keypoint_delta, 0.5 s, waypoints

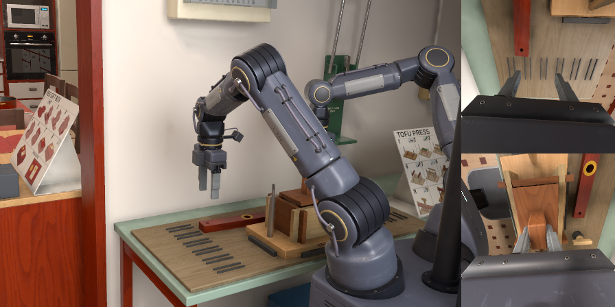R 245 397 1342, 1 100 -1, -53 1 85, 28. L -39 449 1306, 0 100 0, 47 0 -88, 64. Base. Camera 1402, 1 25 97, 100 -5 0

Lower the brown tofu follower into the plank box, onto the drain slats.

R500513500485500524514499477 L500500500 B500500500
